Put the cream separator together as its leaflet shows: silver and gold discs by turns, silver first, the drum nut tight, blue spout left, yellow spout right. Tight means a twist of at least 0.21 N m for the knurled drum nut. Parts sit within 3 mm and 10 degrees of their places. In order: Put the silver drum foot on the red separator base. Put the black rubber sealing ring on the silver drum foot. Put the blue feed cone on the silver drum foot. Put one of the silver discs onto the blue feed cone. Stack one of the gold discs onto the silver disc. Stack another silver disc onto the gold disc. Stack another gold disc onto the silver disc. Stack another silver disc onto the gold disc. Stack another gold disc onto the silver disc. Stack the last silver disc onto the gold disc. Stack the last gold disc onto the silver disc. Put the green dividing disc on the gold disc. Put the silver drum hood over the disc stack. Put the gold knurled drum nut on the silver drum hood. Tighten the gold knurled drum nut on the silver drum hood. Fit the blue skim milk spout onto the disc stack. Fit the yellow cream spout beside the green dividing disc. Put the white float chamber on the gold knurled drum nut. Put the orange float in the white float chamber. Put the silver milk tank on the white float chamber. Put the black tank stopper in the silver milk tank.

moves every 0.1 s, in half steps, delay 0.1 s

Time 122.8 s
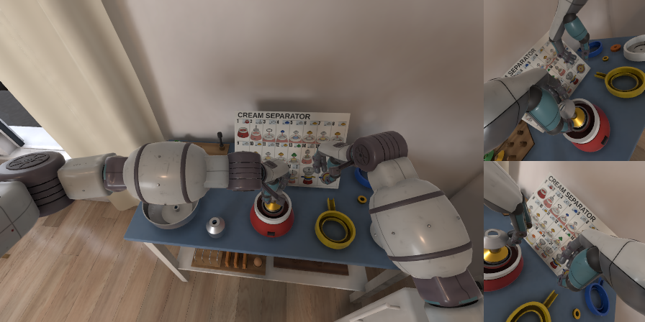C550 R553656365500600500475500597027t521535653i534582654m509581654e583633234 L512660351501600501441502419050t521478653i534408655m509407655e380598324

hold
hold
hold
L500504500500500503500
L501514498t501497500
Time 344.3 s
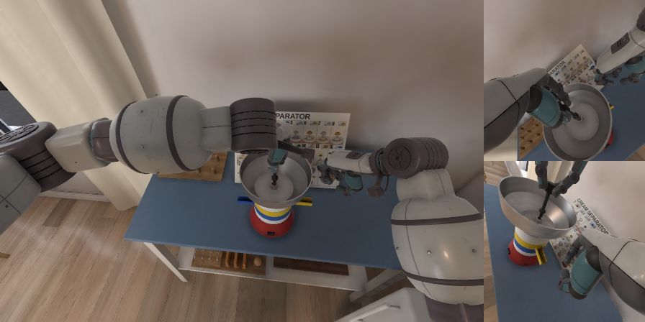C550 R555648348500600500443500582004t524541633i527576635m509554592e579639226 L511623351500600501465501406012t522460653i534430654m509427654e386583329

hold
L499500502
hold
hold
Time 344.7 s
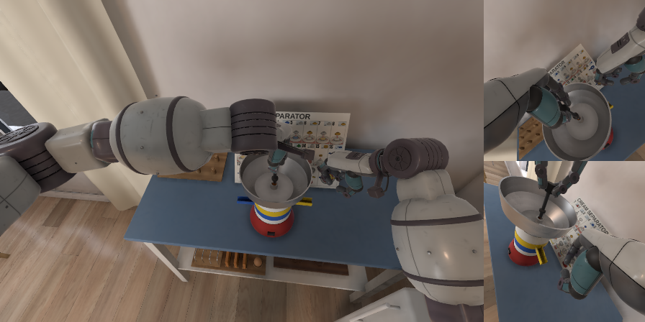C550 R555648348500600500443500582004t524541633i527576635m509554592e579639226 L511623351500600501465501406012t522460653i534430654m509427654e386583329

hold
L502500501
L503502503499500504500
L502502504498500506500
L503500505498500506500
L503502503
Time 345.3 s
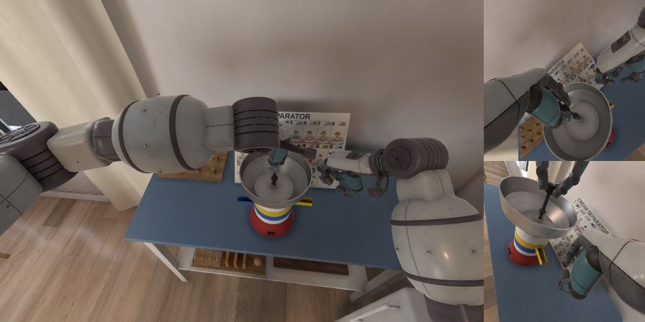C550 R555648348500600500443500582004t524541633i527576635m509554592e579639226 L511623351498600500465499406012t522460653i534430654m509427654e388582329

L502506501499500502500
L500510500
L500510500
L500510500
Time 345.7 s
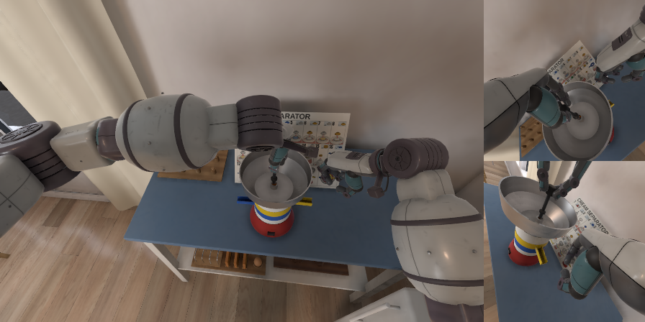C550 R555648348500600500443500582004t524541633i527576635m509554592e579639226 L511624352496600499465498406012t522460653i534430654m509427654e389583329

L500508500
L500508500
L500510500
L500512500
